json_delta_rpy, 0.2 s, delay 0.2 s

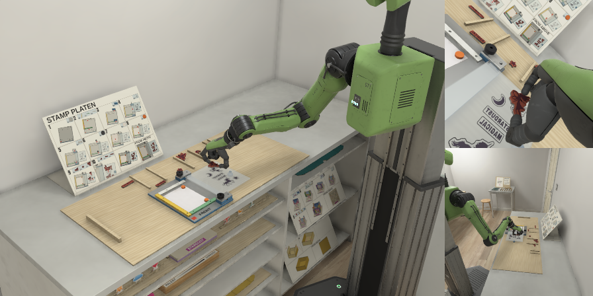R 417 -414 55, -1 -3 -100, 56 -83 2, 24, tips 16 20 106, 16 73 108, 6 44 67, -10 42 59. Base. Camera 1111 1102 1067, -38 -79 -49, -91 42 2

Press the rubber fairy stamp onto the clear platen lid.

{"arm": {"position": {"x": -5.5, "y": -5.0, "z": -9.1}, "rotation": {"roll": 0.8, "pitch": 0.2, "yaw": -2.1}, "grip": 0.09}}
